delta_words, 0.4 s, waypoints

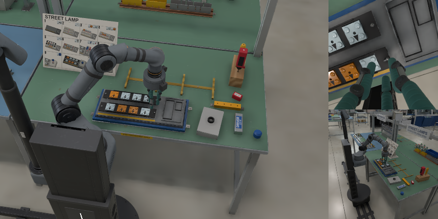R -7 1329 1180, -2 100 0, 97 2 22, 30. Base. Camera 1453, 3 76 65, 100 -3 0

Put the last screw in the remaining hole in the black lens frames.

R right 9 down 39 near 2 cw 6 tipright 1 B500500500
